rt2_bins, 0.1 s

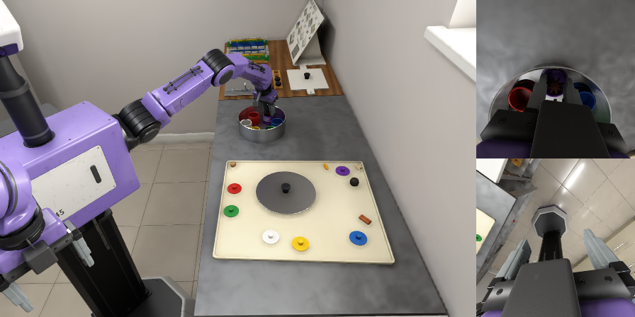R 401 -136 370, 0 0 -100, 0 -100 0, 94. L 51 873 59, -3 29 -96, 99 10 0, 30. Base. Camera 840 -132 857, -54 54 -64, 74 67 -6

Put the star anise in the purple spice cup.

0 128 128 128 128 128 128 0 128 128 128 128 128 128 255 128 128 128
